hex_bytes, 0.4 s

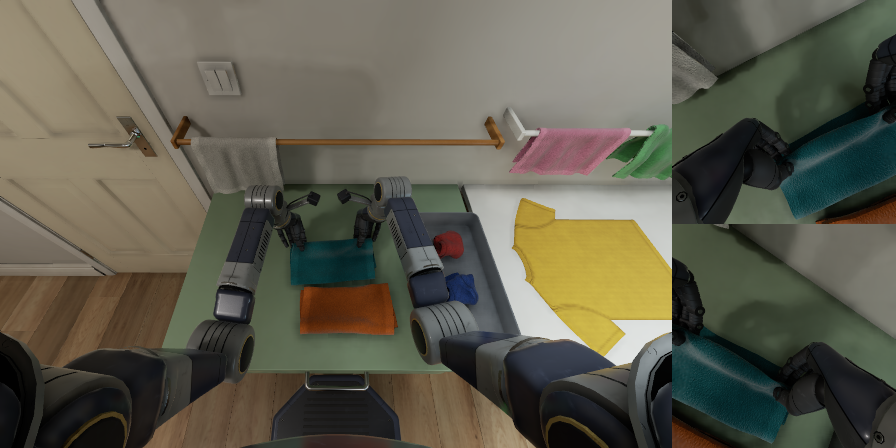R 69 693 420, -17 88 -45, -7 45 89, 1, tips 16 38 124, 22 54 125, 4 54 125, -12 52 120, -28 50 109. L -100 692 406, 24 88 -41, 8 -44 -90, 1, tips 15 -39 124, 22 -56 125, 3 -55 125, -12 -55 120, -27 -51 109. Base. Head 0 55. Camera 1559, 0 82 57, 100 0 0

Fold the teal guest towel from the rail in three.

7E68F088986B7FD802FEB8008008008008008008008008008008008008008008007DF7218957A18037D9FFF800800800800800800800800800800800800800800800800800800800800
